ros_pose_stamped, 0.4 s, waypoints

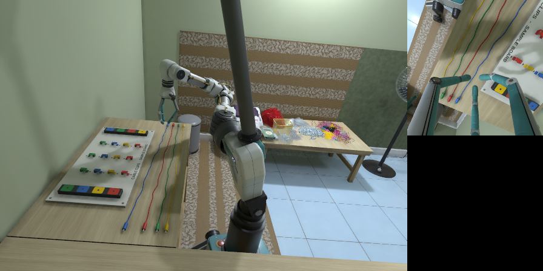R 331 -499 116, 5 -2 -100, 97 -25 5, 24, tips 0 -19 200, 16 9 200, -16 9 199. Base. Camera 465 719 732, -25 -83 -49, -97 24 8
pose: {position: {x: 0.3312, y: -0.4987, z: 0.1158}, orientation: {x: 0.789, y: 0.613, z: 0.015, w: 0.022}}
gripper: {position: 0.0238}
thumb: {thumb_x: 0.0000, thumb_y: -0.0186, thumb_z: 0.1995}
index: {index_x: 0.0158, index_y: 0.0089, index_z: 0.1996}
middle: {middle_x: -0.0158, middle_y: 0.0091, middle_z: 0.1994}
base: {forward: 0.0000, left: 0.0000, turn_left: 0.000}

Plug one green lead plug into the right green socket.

pose: {position: {x: 0.2556, y: -0.5893, z: 0.0863}, orientation: {x: 0.846, y: 0.533, z: 0.003, w: 0.004}}
gripper: {position: 0.0243}
thumb: {thumb_x: 0.0000, thumb_y: -0.0187, thumb_z: 0.1996}
index: {index_x: 0.0161, index_y: 0.0090, index_z: 0.1997}
middle: {middle_x: -0.0156, middle_y: 0.0088, middle_z: 0.1996}
base: {forward: -0.0001, left: 0.0000, turn_left: 0.000}
